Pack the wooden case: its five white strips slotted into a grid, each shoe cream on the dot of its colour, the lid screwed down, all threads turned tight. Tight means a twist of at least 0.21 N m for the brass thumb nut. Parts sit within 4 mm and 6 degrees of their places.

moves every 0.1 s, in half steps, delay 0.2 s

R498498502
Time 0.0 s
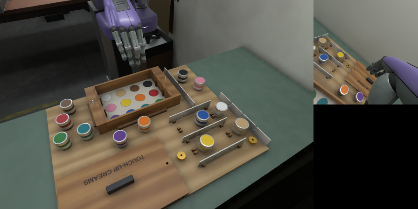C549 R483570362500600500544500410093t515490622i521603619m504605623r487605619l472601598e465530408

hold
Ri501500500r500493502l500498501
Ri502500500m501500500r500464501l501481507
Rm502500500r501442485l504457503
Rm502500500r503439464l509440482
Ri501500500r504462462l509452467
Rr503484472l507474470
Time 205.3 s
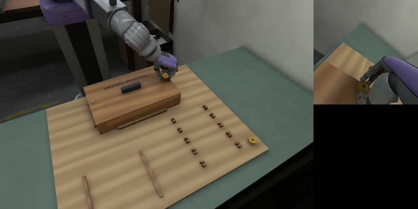C549 R509622396499600501599501511019t514531621i523566622m506563622r492529569l484530559e466567408

R498496502498604498500
R498498502498600498500
R498498502498596498500r500501498
R500496502498598500500
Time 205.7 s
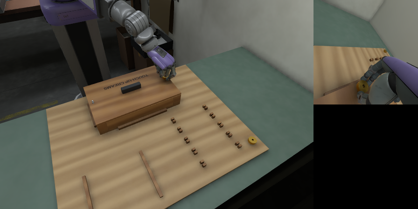C549 R509623397499600501579501438019t515531621i523566622m506564622r492528566l483531557e467567427

R500496502498602500500
R500496500498604500500t503513496r499501498
R502496498498606500500
R502498498498612500500
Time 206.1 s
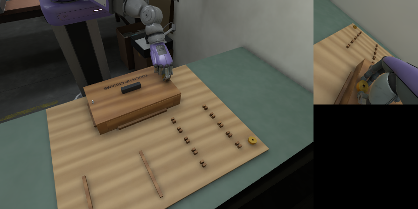C549 R509622397500600501516501401019t514531621i523566622m506564622r492529565l483531557e480567436

R500498498498612502500
R500496498498610502500
R500496498500610502500
R499498496500610502500
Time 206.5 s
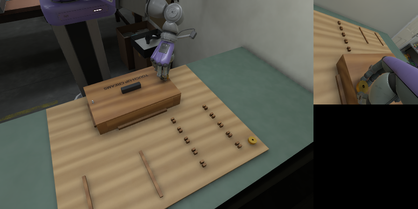C549 R509622397501600500439501421019t514530622i523566622m506563622r492529564l483531557e501568433

R499498496500610502500t503512496i500496499m500495498
R499496496500594502500t501505499i500499500m500498500r500500499
R499496496502574502500t501500500i500501500m500501500r500499500l501500500
R497498497502544502500t501500500r499500500l500500499
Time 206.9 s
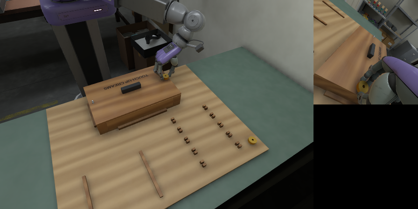C549 R509622397501600499401501486020t513530622i523566622m506564622r492529564l483531557e514568418

Rt502499500i500501500m500500499r500501500l499500500
Ri500502500m500500499r500501500l500500501
Rt502498500i500503501m500502500l500500501
Rt502495499i500506500m500507500r500500503l500500502
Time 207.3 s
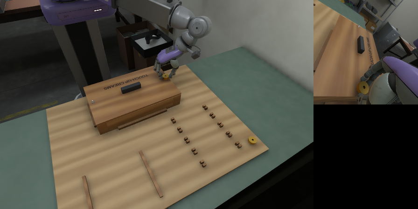C549 R509622397500600500400500505024t513527622i523567622m506565622r492529565l482531556e516568412

Rt502494499i500506500r500501505l501499506
Rt501496500i500504500m500505501r500501509l500501510
R498496500500488500500t500499501r500501504l500501509
R498496500500462500500i500500501r499501503l500501506
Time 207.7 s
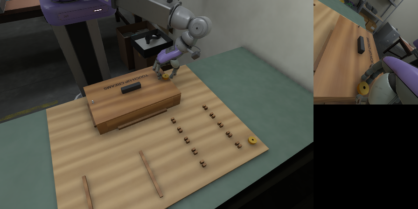C549 R509622397500600500400500505036t515522621i523573622m506572622r492530571l483530562e516568412

R498496502500434500500t500501500i500499500r499501503l500501505
R498496500500410498500r499501504l500501502
R498496500500396498500l500501502
R496496501498392500500l500501502
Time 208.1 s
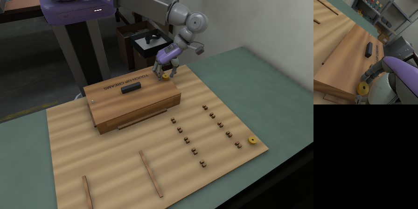C549 R509622396500600501408501461036t515522622i523573623m506573623r491531576l482532569e512568423

R498498500498390498500r500500501
R498498500498390498500
R498498500498390498500l501500501
R498498500500388498500
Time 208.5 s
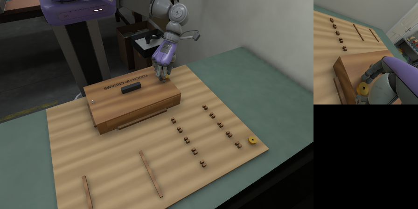C549 R509622396499600501464500407035t515523622i523573623m506573623r491532578l481532570e494567435

R498498500500392498500
R498498500499396496500
R496498501501400496500
R496496499500404498500
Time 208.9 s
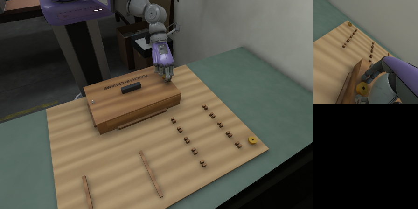C549 R510622397499600500543501410035t515522622i523573623m506573623r491532579l482532571e475566434

R497496497500404498500
R500496498502402498500
R500496498502398498500
R500498498503394497500
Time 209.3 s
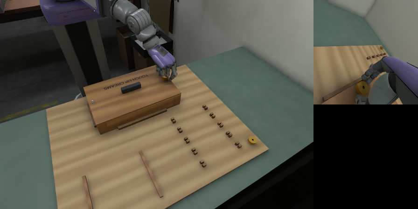C549 R509622397498600500592502461035t515522622i523573623m506573623r491532579l482532571e466566421

R498498498503390497500
R498496500503388497500
R500496500502390500500
R500498498502390500500
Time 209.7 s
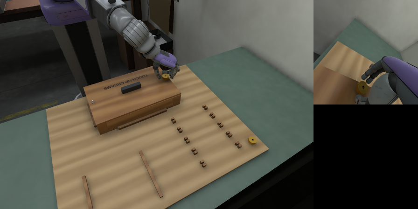C549 R509622397500600499592501540035t515522622i523573623m506573623r491532579l482532571e470567402

R498500498502390502500t500501500i500501500m500498500
R498500500502390502500t500504500i500498500m500495500
R498500500502390502500t500505500i500497500m500494500
R498498500502404502500m500494500
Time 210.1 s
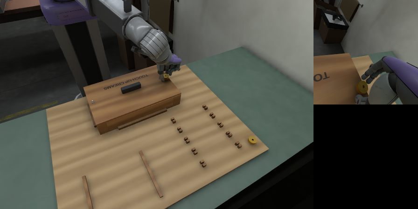C549 R510622397500600498534501594033t515524622i523573623m506571623r491532579l482532571e487568388

R498496500502426502500t500504500i500497500m500494500
R498496500502454502500t500504500m500494500
R498498498500482502500i500497500m500499499
Rt499499500i500497500m500500499
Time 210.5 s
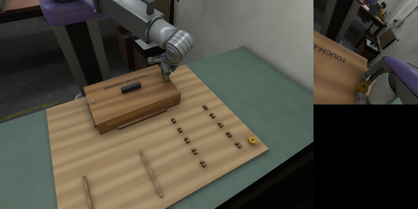C549 R510622397501600500479500598023t516528622i523569623m506564624r491532579l482532571e501568388

hold
Rt500502499i500501500m500498499
R496498501500522500500t501508498i500498500m500495499r500499498l501500499
R498498500500550500500t501514496i500495499m500492498r500499496l502499496
R496498501500578500500t502515495i499494499m500491497
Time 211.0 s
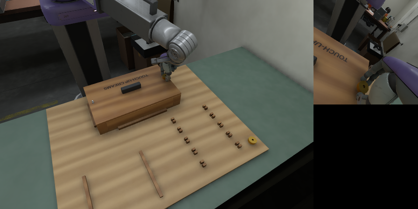C549 R510622397500600500479500598023t515529622i523568623m506565623r491532578l482532570e500568387

R496498501500598500500r500499496l502499496
R496496501500608498500t503514496i499495499m499491497r500499496l502499496
R496496501500610498500r500499496l501499496
R496498501500612498500r500499496l501499496
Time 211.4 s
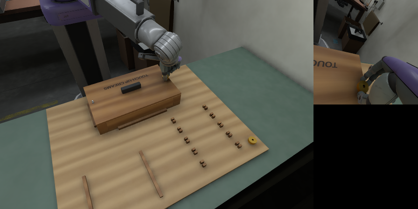C549 R510622396499600500539501592019t514531621i523566623m506564623r491530575l483531566e483568389

R496498501500612498500r500499496l501500497
R496496501500612498500t502515495r500499496l501500497
R497498503500612498500r500499496
R497498503498610498500r500499496
